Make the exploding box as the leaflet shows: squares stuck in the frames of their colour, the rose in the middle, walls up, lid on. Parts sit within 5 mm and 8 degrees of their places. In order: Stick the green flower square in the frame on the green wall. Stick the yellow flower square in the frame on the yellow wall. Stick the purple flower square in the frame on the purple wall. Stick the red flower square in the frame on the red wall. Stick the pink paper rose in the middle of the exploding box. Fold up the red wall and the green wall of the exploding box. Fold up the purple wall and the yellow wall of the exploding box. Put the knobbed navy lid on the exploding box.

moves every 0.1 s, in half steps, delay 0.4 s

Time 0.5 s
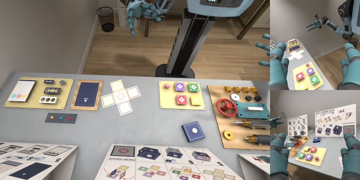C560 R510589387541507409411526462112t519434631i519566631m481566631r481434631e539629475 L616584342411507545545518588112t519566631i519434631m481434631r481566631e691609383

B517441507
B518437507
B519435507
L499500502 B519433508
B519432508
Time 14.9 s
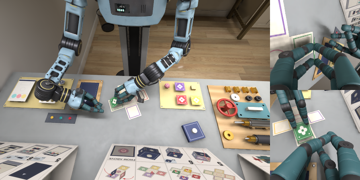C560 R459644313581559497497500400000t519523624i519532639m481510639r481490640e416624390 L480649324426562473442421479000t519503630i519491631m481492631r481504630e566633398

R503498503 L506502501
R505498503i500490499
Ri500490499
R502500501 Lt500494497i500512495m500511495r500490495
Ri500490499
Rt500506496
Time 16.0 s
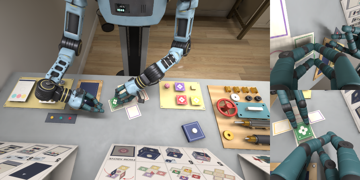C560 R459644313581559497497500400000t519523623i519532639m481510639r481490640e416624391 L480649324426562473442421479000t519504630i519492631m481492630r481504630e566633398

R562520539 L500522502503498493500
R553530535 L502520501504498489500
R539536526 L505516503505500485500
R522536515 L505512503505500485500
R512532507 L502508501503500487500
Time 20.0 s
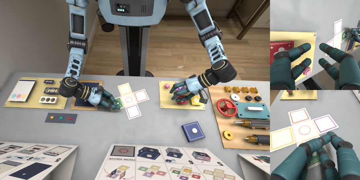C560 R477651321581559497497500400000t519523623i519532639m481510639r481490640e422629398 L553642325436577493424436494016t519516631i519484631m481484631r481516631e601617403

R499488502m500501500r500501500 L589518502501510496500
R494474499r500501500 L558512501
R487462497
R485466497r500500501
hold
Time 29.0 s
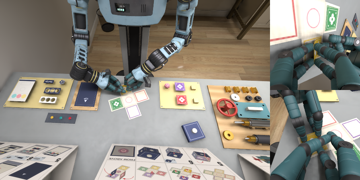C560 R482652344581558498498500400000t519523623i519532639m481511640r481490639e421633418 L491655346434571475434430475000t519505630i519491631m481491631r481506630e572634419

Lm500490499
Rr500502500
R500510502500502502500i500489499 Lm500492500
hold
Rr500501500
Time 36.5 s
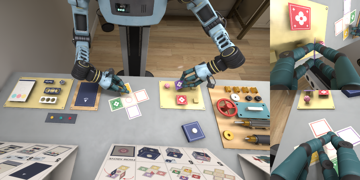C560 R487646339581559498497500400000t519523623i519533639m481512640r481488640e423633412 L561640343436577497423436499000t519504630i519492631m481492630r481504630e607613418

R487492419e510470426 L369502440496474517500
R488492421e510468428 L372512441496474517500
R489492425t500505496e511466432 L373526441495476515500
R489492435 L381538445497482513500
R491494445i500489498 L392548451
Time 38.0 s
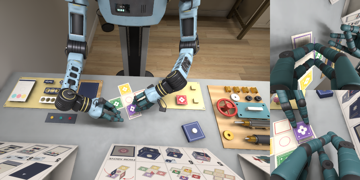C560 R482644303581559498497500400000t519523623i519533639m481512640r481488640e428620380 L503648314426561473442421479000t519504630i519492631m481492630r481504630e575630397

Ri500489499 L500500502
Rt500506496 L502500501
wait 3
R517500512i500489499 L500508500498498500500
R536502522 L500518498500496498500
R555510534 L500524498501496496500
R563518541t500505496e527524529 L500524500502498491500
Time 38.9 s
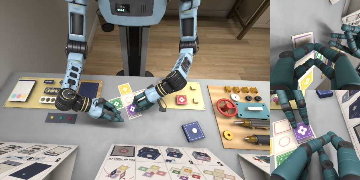C560 R482644303581559497497500400000t519523623i519533639m481512640r481488640e428620380 L503649314426561473442421479000t519504630i519492631m481492630r481504630e575630397

R554528537i500489499 L502520501504498489500
R542534529 L502518501505500485500i500512494m500510496
R522536517 L502514501505500485500
R512534509t500505495 L502510501505500487500
R505526505i500489500
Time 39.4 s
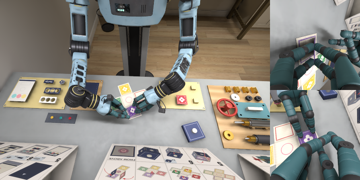C560 R490646308581559497497500400000t519523623i519533639m481512640r481488640e430623383 L503653313428564472441423478000t519504630i519492631m481492630r481504630e575630397

R503520503 L500500502t500495497i500509496m500508497r500492496
L501498504t500498499i500503499m500503499r500497499
R499510502r500501500 L501494504t500501500i500499500m500499500r500501500
Rm500499500 L500492502t500503500i500497500m500497500r500503500
L500492502t500505500i500495500m500495500r500505500
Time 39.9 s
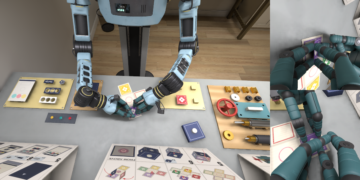C560 R494652311581559497497500400000t519523623i519533639m481512640r481488640e433625387 L503655313433570474434429475000t519504630i519492631m481492630r481504630e574630395

Ri500489499 Lt500515501i500487500m500486500r500514500
L500496500i500486499m500489500
Rr500502499 Lt500509500i500486498m500493500
Rm500498499 Lt500503500i500490498
Rt500506496r500501499 Li500492499
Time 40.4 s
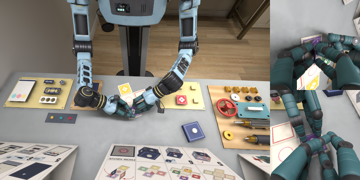C560 R494652311581558497497500400000t519523623i519533639m481512640r481488640e433625387 L503654314434570474434429475004t519508630i519488631m481489631r481508630e574629394

Rm500499499r500503499
Rm500497499 Li500494501
Rr500502499 L506498501
Rt500505495m500496499 L509498502i500495502
Rr500504499 L511496504
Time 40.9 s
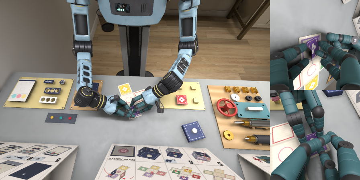C560 R494652311581558497497500400000t519523623i519532639m481512640r481488640e433625387 L503654314433570475434429475026t519520631i519477629m481480631r481520631e574629394

Rr500505499 L518496506i500497502
Rm500493498r500506499 L529488510500502498500t500496500i500507501m500504500r500496500
L545474510501506496500i500509500
R500504502r500506499 L567462513501512496500t500499500i500502500m500501500r500499500
R500494502m500497500r500506499 L592452516501518494500t500495498i500505498m500507498r500494498
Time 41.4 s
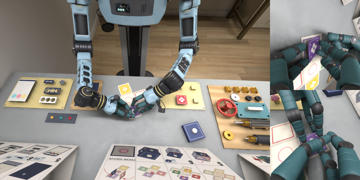C560 R494652311581558497497500400000t519523623i519533639m481512639r481487639e433625387 L504653314434570474434429475029t519520631i519475630m481480631r481520631e575629395

R508486500m500500501r500503500 L611454519503522493500t500499500i500504500m500501500r500499500
R520482497i500489499m500502501r500504500 L625458525502526491500t500496499i500506499m500504499r500496499
R527488500t500505496m500504501r500501500 L633466527502526491500t500495499i500509498m500507498r500493498
R521506501r500499500 L638474530502528491500t500502501i500501501m500499501r500501501
R511518502r500498500 L642484527502526491500t500503501i500499501
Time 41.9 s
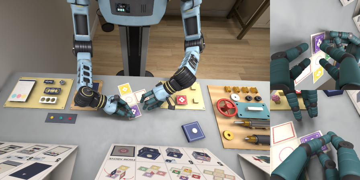C560 R494652311581559498497500400000t519523623i519533639m481506638r481491639e433625386 L517648316434572478431431479019t519515630i519480631m481484630r481516630e582627396

R502518501r500497500 L642492527502526491500
R500504502i500489499r500498500e508500500 L635502524502526491500
R499494502t500506496r500499500e508500498 L624512523502524491500
R506488509 L605518519502522491500
R519486518 L584520516503516493500
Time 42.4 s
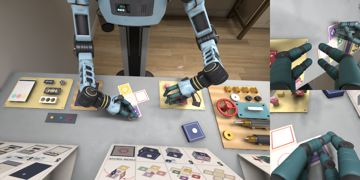C560 R498652310581559498497500400000t519523623i519532639m481510639r481491640e434625386 L544642322436576491424435491014t519515631i519485631m481486631r481515630e596620398

R524492525i500489499 L557516514501512496500
R517508521t500505495
R509516512i500489500
R503514503
R500504502
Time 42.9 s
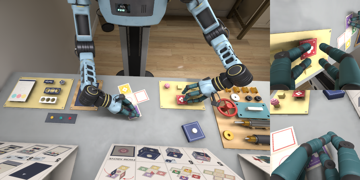C560 R500651312581559497497500400000t519524623i519533639m481510639r481490639e435626387 L566645326439579501421439502015t519516631i519484631m481484631r481516631e604613401

R499490502
R494478501
R487464497i500489499
R485464497
R487474499t500505496
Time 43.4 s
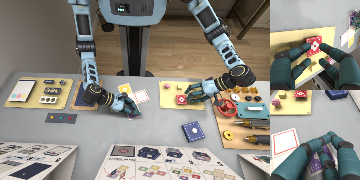C560 R502652313581559497497500400000t519523623i519533639m481510639r481490639e436626388 L569646326440580502420440504015t519516631i519484631m481484631r481516631e605612401

L499498502
hold
hold
Ri500489499
hold
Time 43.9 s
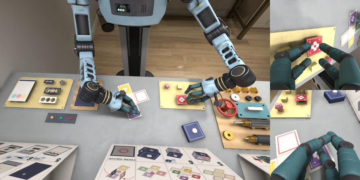C560 R500647313581559497497500400000t519523623i519533639m481510639r481490639e434626387 L569646326440580502420440504015t519516631i519484631m481484631r481516631e605612401

hold
hold
L497498503
Rt500505495
Ri500489500
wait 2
L498514500502500500500
Rt500506496i500490499 L496528499
L496536499
L498534500
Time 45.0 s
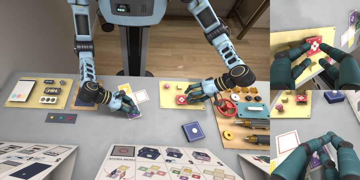C560 R500647313581559497497500400000t519523623i519532639m481510639r481490639e434626387 L569646326440580502420440504015t519516631i519484631m481484631r481516631e605612401

L498524500500500498500
Ri500489499 L497512503t500495500i500505500m500505500r500495500
L492502502
L490496502t500495500i500505500m500505500
L488492503t500495500i500501500m500501500r500495500
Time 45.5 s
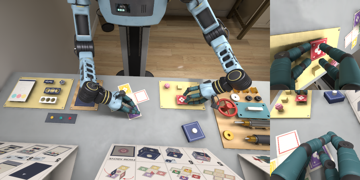C560 R500647313581559497497500400000t519523623i519533639m481510639r481490639e434626387 L569651326440580503420440503015t519516631i519484631m481484631r481516631e604614401

L488492503t500495500i500499500m500499500r500495500
Lt500495500
Lt500496500r500495500
Rt500505495i500489500 Lt500498499i500504499m500504499r500498499
Lt500495498i500510497m500510497r500493497
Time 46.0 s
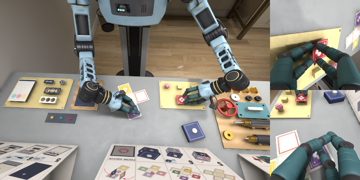C560 R500647313581559497497500400000t519523623i519533639m481510639r481490639e434626387 L567652326440580503420440503004t519509631i519489631m481489631r481510631e604614401

Lt500493496i500515494m500515494r500489494
Lt500492496
R497498503 L499490502r500489495
R495498505 L499476502
R492498510 L493456504499496502500
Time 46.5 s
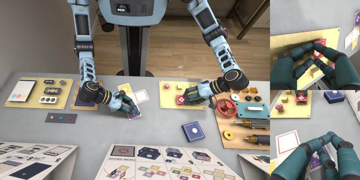C560 R500647313581559497497500400000t519523623i519533639m481510639r481490639e434626387 L567652326440580503420440503000t519504631i519491631m481491631r481505630e604614401

R491496514e500506510 L483434506500488508500
R488494517t500506496i500489499 L457428510499482513500
R487494522 L426438517498476517500
R485494524 L397458524496472519500
R482494529 L379476528497470521500
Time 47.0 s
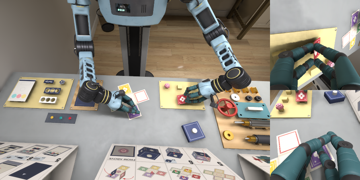C560 R500647314581559497497500400000t519523623i519532639m481510639r481490639e434626388 L566647326440580502420440502000t519504630i519492630m481492630r481504630e604614401

R482492531i500489499 L371488528497470521500
R481492531500498500500 L369498528497470521500
R482492531 L369510528497470521500
R482492529 L371526528497472521500
R485494526 L381538527498478517500
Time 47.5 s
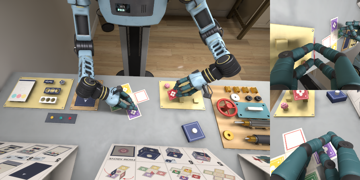C560 R497646318581559497497500400000t519523624i519533639m481510639r481490639e432628391 L549638329432573489428431490000t519504630i519492630m481492630r481504630e602617407

R487494522 L397548524498486511500
R490496517t500505495 L416550519
R491496514e500506510 L438544514
L457532510
hold
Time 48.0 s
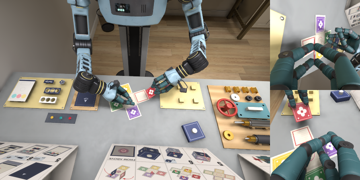C560 R494644323581559498497500400000t519523623i519533639m481510639r481490639e429630396 L524642334427563475440423479000t519504630i519492630m481492630r481504630e591626416

R499498504 L491508504
hold
hold
L499500502
R503500503 L498500500
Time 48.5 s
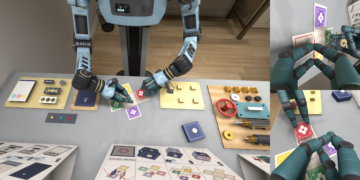C560 R492644325581559498497500400000t519523623i519532639m481510639r481490639e429631398 L513649336426562473442422478000t519504630i519492630m481492630r481504630e585629419

R514500509500502500500 L498508499498500500500
R533502517t500505496 L497516495498502500500
R549510528i500489499 L499522496500502498500
R560518537 L501522498503500493500
R553528535t500506496 L502520500504500489500
R541534527e520508526 L502516501505500485500
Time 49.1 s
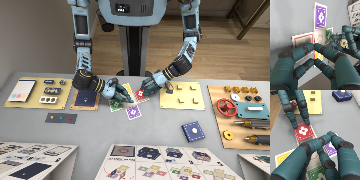C560 R493644326581559498497500400000t519523623i519532639m481510639r481490639e429631398 L513649336426562473442422478000t519504630i519492630m481492630r481504630e585630419

R524536517e517506521 L502512501505500485500
R512534509 L502510501505500487500
R503528505t500505495
R501520504i500489500 Lt500495498i500508497m500508497r500492496
R500512502 L499496502t500498499i500503499m500503499r500497499
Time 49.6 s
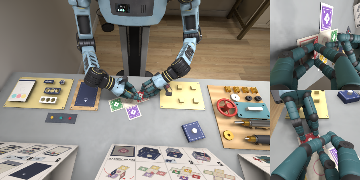C560 R503648331581559497497500400000t519523623i519532639m481510639r481490639e432633403 L513654335429566474438425478000t519504630i519492630m481492630r481504630e584630418

L500494502500500498500t500501500i500499500m500499500r500501500
L500492502t500503500i500497500m500497500r500503500
L500492502t500505500i500495500m500495500r500505500
Ri500489499 Lt500515500i500486500m500486500r500515500
Li500485499m500490500r500513500
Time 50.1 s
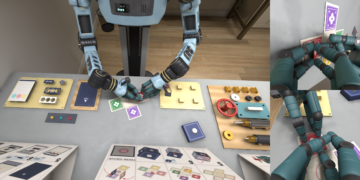C560 R504652332581558497497500400000t519523623i519533639m481510639r481490639e434633405 L514655335433570476434429476000t519504630i519491630m481492631r481504630e584630416

Lt500510500i500486499m500494500
Lt500504501i500490499r500504501
Li500491500
Rt500505496
Ri500489499
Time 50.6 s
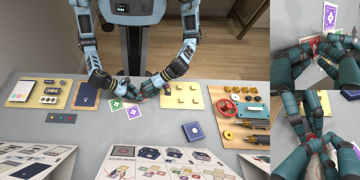C560 R504652332581558497497500400000t519523623i519532639m481510639r481490639e434633404 L513654335433571476433429476020t519516630i519480631m481481631r481516630e584630415

Li500493501
L508498500
L509498504i500494502
L514496507
L518494508t500507500i500488502m500493501r500507500
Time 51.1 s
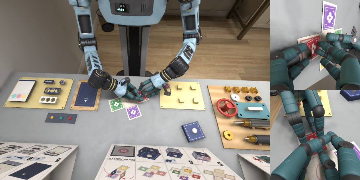C560 R504652332581558497497500400000t519523623i519532639m481510639r481490639e434633404 L513654335433570476434429477027t519520631i519477630m481480631r481520631e584630415

L523484509495504497500t500509500i500485501m500491501r500509500
R500508502t500505495 L522472507488510494500i500487500m500491500
R500500502i500490500 L520466508479520490500i500492500
R502490501 L518464508473526488500i500503500
R514486499 L520466508468530487500i500508500m500499500
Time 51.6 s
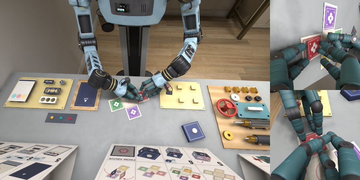C560 R504652332581558497497500400000t519523623i519532639m481510639r481490639e434633404 L515653336434571476433429476032t519521631i519474631m481479631r481521631e585629416

R524484498 L521466510466532485500i500508500
R525498500 L522466513466534485500i500506500
R517514502 L524470513466534485500
R506518501t500506496 L525472513466534485500
Ri500489499 L527476512466532485500
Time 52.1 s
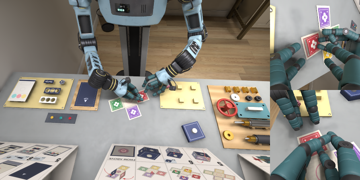C560 R505652332581559497497500400000t519523623i519532639m481510639r481490639e434633404 L520647337435571474427432495048t519529631i519465631m481471631r481529632e591626417

R498498500 L530478514466532485500
R501490504e507502503 L532482513466532485500
R511488514 L534486515466532485500
R522488524 L535490517465532483500
R522500524i500489499 L535492517465532483500
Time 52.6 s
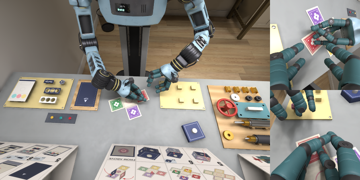C560 R508652332581559497497500400000t519523623i519532639m481510639r481490639e435633403 L525641339436572472423443528042t519529631i519471631m481471631r481529632e599621418

R516512517 L535496517465532483500
R506516507 L537500516466532485500
L536504514466534485500
R499498502t500505496 L534508515465534483500
R499486502 L534512515467532483500
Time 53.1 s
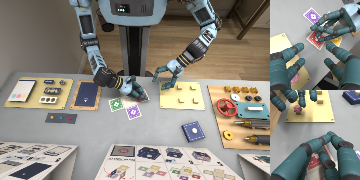C560 R511651334581559497497500400000t519523623i519532639m481510639r481490639e436633405 L532638342437571469427461557042t519529631i519471631m481471631r481529632e606614423

R492472500i500489499 L532516513468530485500
R485460497 L528516514470528484500
R485468497e499498494 L519512510477520489500
Rt500505495
Ri500489500 L503502503
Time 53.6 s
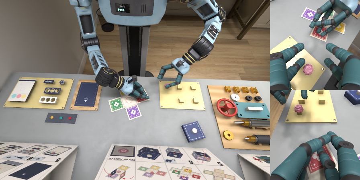C560 R512652335581559497497500400000t519523623i519532639m481510639r481490639e437633405 L540639345437570466440485579042t519529631i519471631m481471631r481529631e610608431

hold
L499500502
Ri500489500
Rt500499500i500492500m500503501r500497501
Rt500485509i500506500m500517502r500483502
